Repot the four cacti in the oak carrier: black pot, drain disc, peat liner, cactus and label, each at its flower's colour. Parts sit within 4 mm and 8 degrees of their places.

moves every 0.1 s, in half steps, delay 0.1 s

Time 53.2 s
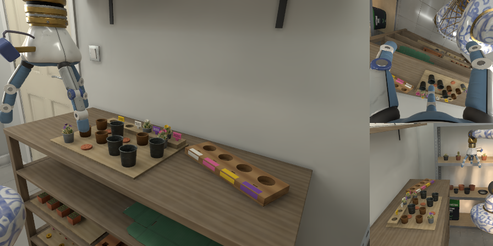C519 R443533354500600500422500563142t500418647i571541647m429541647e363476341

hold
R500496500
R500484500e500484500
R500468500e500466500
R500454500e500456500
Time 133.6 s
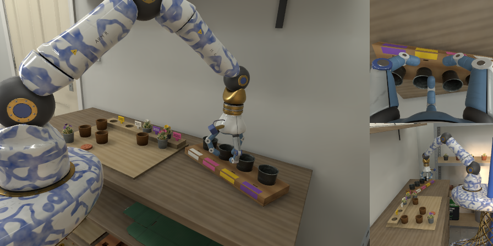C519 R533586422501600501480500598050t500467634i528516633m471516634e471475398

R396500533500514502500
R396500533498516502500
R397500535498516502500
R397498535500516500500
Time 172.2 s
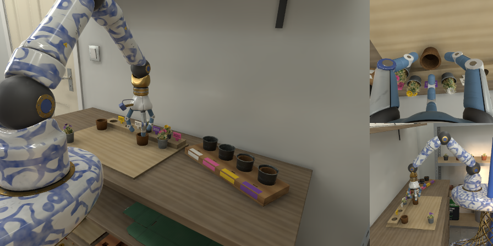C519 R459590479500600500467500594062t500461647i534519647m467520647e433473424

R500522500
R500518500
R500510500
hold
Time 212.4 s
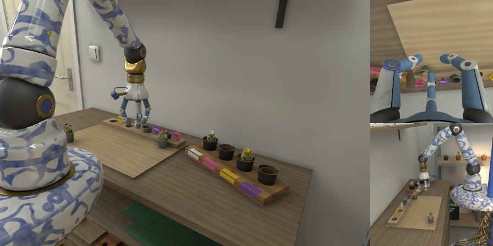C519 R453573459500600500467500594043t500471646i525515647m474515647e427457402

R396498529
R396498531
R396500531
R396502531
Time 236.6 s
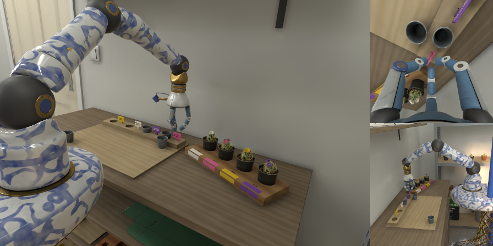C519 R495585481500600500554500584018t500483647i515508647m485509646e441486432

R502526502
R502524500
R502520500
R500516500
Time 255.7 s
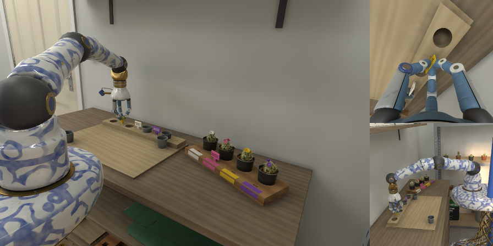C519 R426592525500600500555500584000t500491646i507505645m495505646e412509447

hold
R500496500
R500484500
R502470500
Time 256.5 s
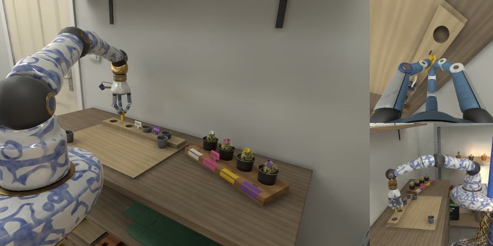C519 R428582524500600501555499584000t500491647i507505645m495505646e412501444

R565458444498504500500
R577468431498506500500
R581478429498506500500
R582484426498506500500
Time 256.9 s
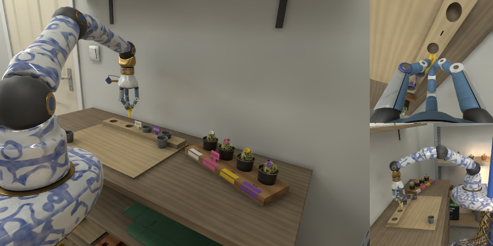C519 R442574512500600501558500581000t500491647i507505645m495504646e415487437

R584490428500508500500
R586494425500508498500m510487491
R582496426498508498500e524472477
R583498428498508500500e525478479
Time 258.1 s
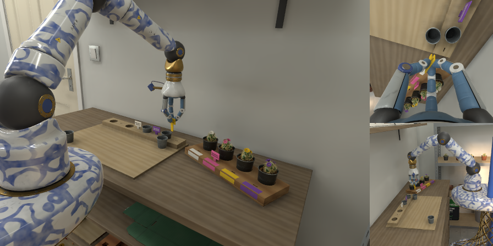C519 R495572466500600500573500568000t500490647i507504645m494504646e438472422

R584500428500508500500e541506491
R583500428500508500500
R582500426500510498500
R584502426500510498500
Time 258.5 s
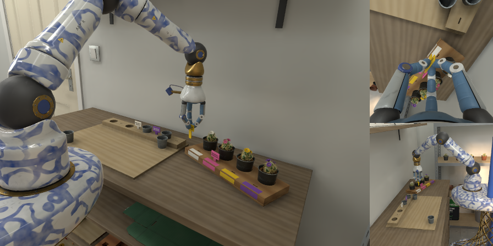C519 R513572450500600501577500564000t500490647i507504645m494504646e448474419

R584506428500508500500t500515492i493489494m508487492
R583512430498506500500
R583516430500506498500
R579522431500506498500
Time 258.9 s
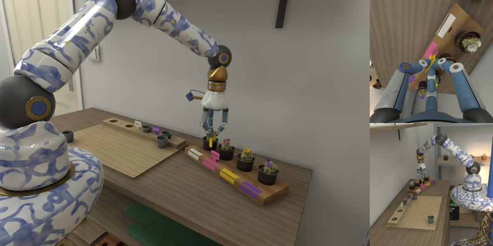C519 R531574435500600500580500560000t500490647i507504645m494504646e461479415

R568530439
R555538454500502500500e546538494
R534536474500502498500
R516528487500502498500
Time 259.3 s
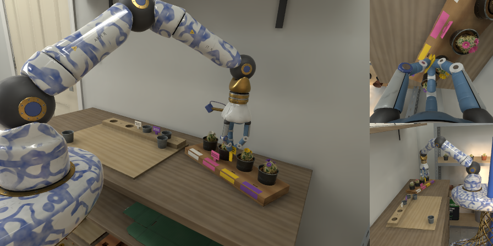C519 R544581423499600500582500557000t500490647i507504645m494504646e471486413

R503516495
R500508498
Rt500516491i494489494m507488493
hold
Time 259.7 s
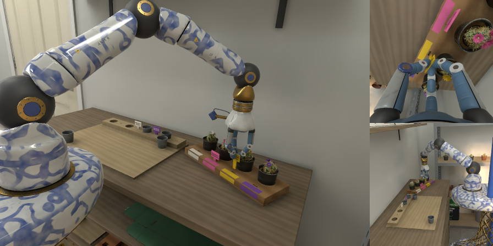C519 R545584422500600500582500557000t500490647i507504645m494504646e472487413

hold
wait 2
R502504500499496506500
R502510500498492511500
R502512498497494509500
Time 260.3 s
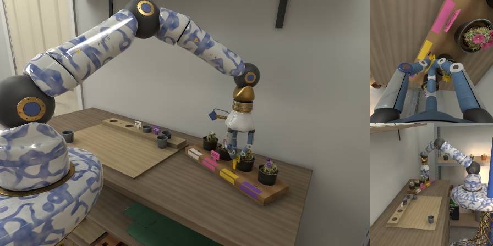C519 R545585422497600500581502558000t500490647i507504645m494504646e474489413

R500508498
hold
hold
R500500500
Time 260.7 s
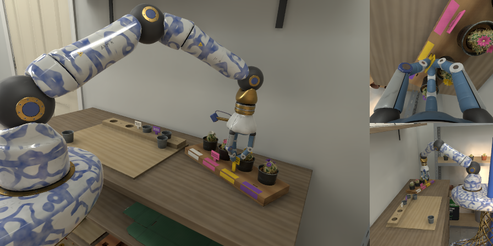C519 R545586422495600499580505560000t500490647i507504645m494504646e475490413

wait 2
R500502498
hold
R502504498
R502504498
R500506500
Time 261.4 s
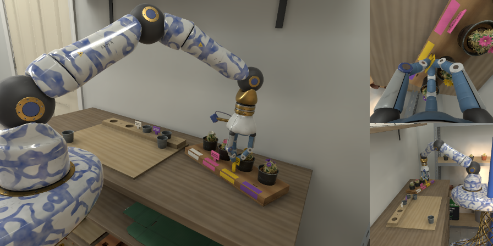C519 R545587422495600499580505560000t500490647i507504645m494504646e475491413

R498506500
hold
hold
hold
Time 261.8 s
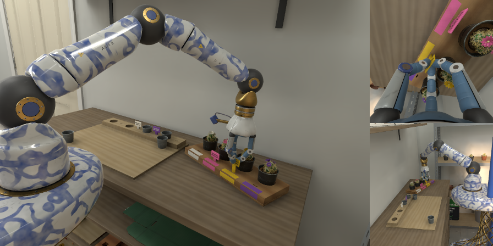C519 R545588422495600499580505560000t500490647i507504645m494504646e475491413

R500504500
R500510500
R500516500
R500518500i495488495
R500514500
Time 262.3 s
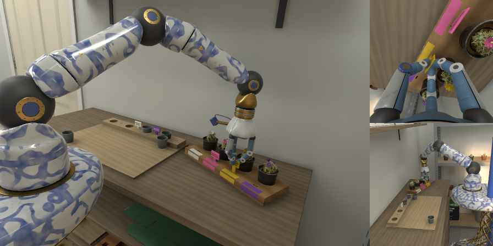C519 R545590422495600499580505560000t500490647i507504645m494504646e476492413

R500510500t499513493i495493496m507493495
R500506500t500504498i499497499m502497499
Rt500499500i500500499m499500500
Ri501500500m499500500
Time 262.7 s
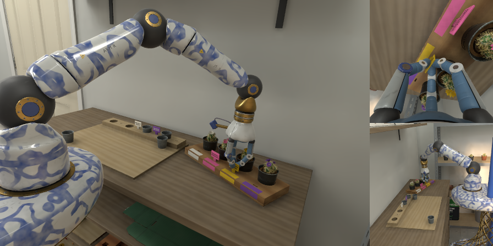C519 R545592422495600499580505560002t500490647i507505646m494504646e476493414

Rt500498500i502501500m498501500
Ri502501500m497501500
Rt500497499i504502499m496502499
Ri503501500m497501500
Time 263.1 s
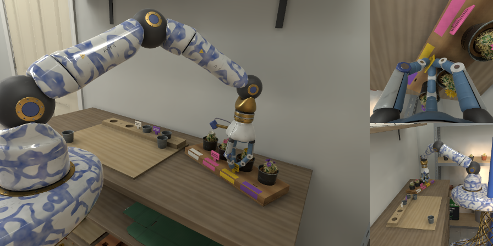C519 R545592422495600499580505560006t500487647i509506646m492505646e476493414

Rm497501500
Rt500499500m497501501
Ri501501501
hold
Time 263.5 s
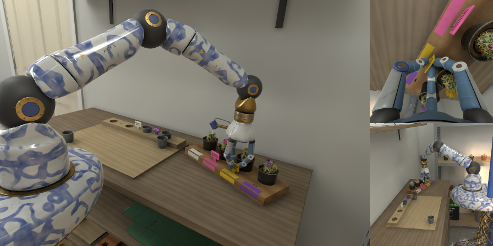C519 R545592422495600499580505560012t500485646i512507645m489507646e476493414

hold
hold
R500484500
R498466500t500498500i503501500m497501500
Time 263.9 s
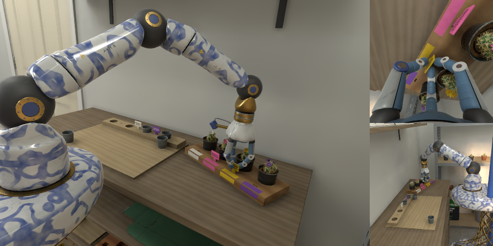C519 R545592422495600499580505560013t500485646i512507646m488507646e476492413

R486456513500498500500
R470458526m498501500
R451464545500496500500
R434472561500496500500
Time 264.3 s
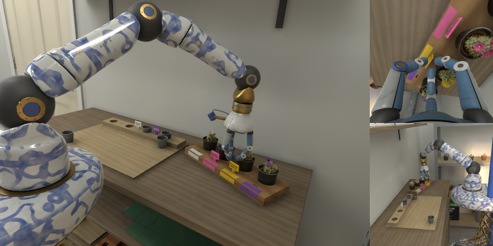C519 R541584425495600499579505561018t500483647i515508646m485508646e469486415

R423482571500494500500
R420488575500492500500e440476527
R420492575500492500500e440482527
R420494575502492500500e443484522
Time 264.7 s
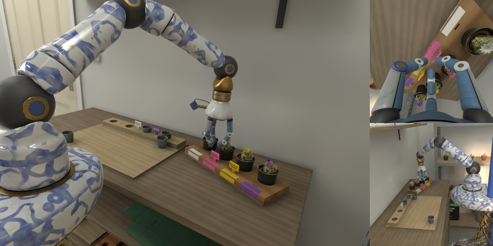C519 R525580441496600499576504564018t500483647i515508646m485508646e457480420

R420496573502490500500
R420498575500490500500
R418500576500490500500
R420500575502490498500
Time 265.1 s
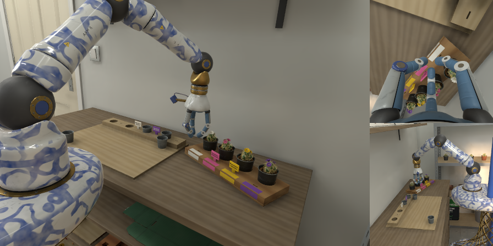C519 R508579457497600499572503569018t500483647i515508646m485508646e445478424

R420500575502488498500
R418500576502488498500
R418500576502490498500e451508523
R420498575502490500500e451512523
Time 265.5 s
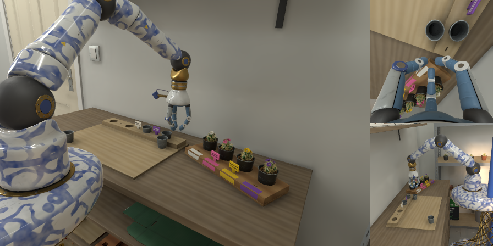C519 R491580473499600499566501575018t500483647i515508646m485508646e435478428

R420500575500490500500e457514522
R420502573500490498500e462518523
R420502575502490498500
R420504575502492500500
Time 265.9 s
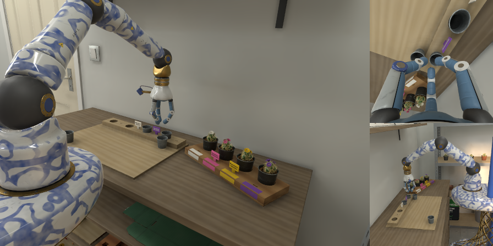C519 R474580489500600499560501580018t500483647i515508646m485508646e426482433

R420506575500492500500
R424508573500494500500
R429510566502494500500
R441514555
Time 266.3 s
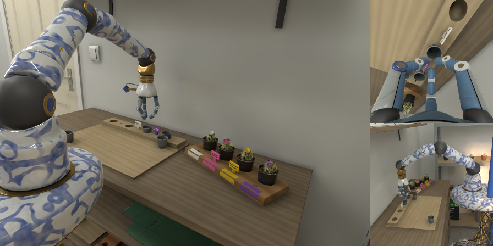C519 R457581504501600499556501583018t500483646i515508646m485508646e420489438

R460516538502498502500
R478516522500498502500
R490510510
hold
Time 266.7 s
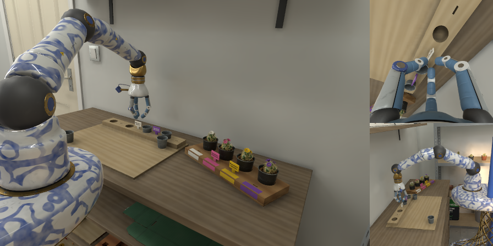C519 R449584511500600499555501584018t500483646i515508646m485508646e419494441

R498500500502500500500
hold
hold
hold
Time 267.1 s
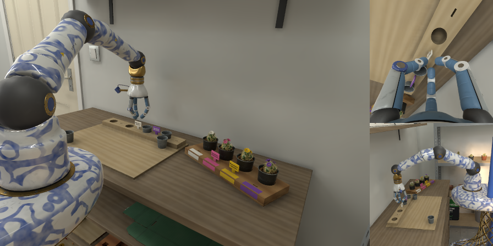C519 R449585512500600500555500584018t500483646i515508646m485508646e419494441

R501510494500502500500
R503520491500504500500
R503526493
R501526496
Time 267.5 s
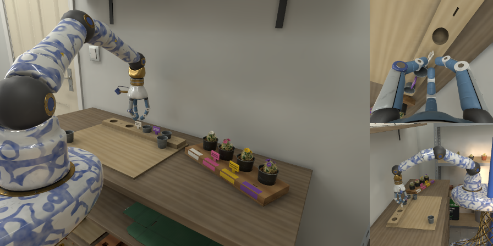C519 R449587511500600500556500583018t500483646i515508646m485508646e419494441

R500522498
R500518500
hold
hold
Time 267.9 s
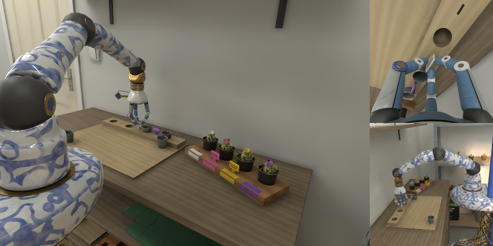C519 R449592510500600500556500583018t500483646i515508646m485508646e419496442

hold
R500500500t500505500i496498500m504498500
hold
Rt500505500m504498500
Rt500505500i496498500m504498500
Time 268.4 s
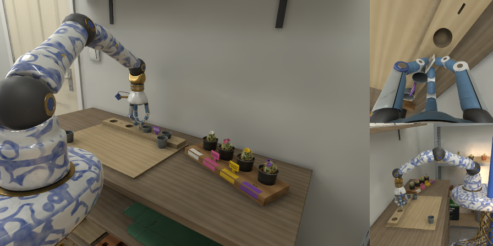C519 R449592510500600500556500583011t500487647i512507646m488507647e419496442

Rt500505500i496498500m504498500
Rt500501500m504497500
Rt500499500i496497500m500499500
Ri495497499m499500499
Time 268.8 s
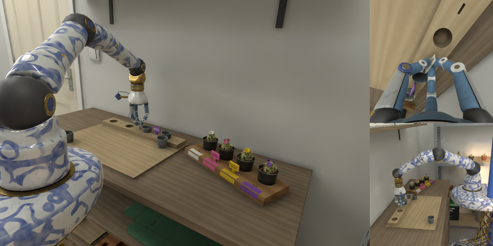C519 R449592510500600500556500583006t500489647i509506647m491506647e419496442

hold
Rt500504498i498498498m504497498
Rt500509495i493495495m510494495
Rt500514493i488492491m516491491
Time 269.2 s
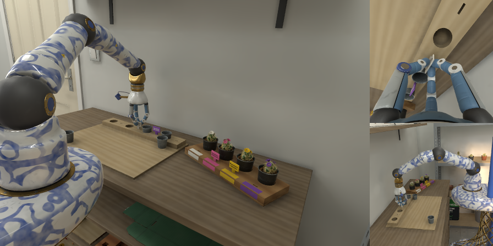C519 R449592510500600500556500583004t500489647i506505646m491505646e419496442

Rt500514492i486490490m515490490
Rt500513493m515491490
hold
hold
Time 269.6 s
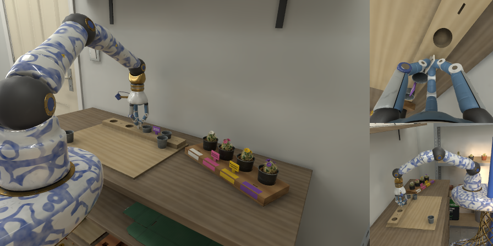C519 R449592510500600500556500583000t500490646i506504645m494504645e419496442

R500484500e494496499
R500468500e493490495
R502454498
R509446494
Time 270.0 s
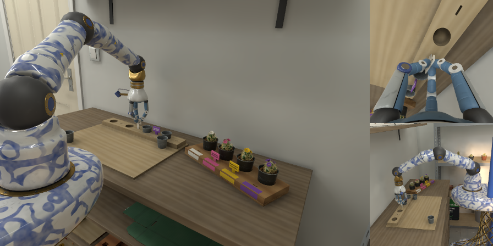C519 R449586510500600500556500583000t500490646i506504645m494504645e418494441

R527442481500502500500
R547444465500506500500
R568460449498508500500
R583478440498510500500
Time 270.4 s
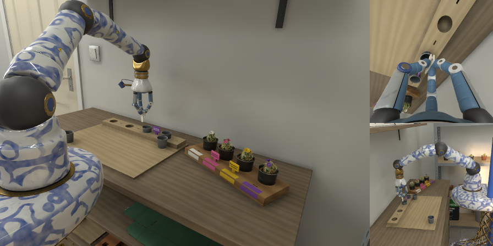C519 R458576504500600500559500581000t500490646i506504645m494504645e421486436

R590492437500514500500
R592498435500516500500
R590500435500516500500e534488488
R590500435498516500500
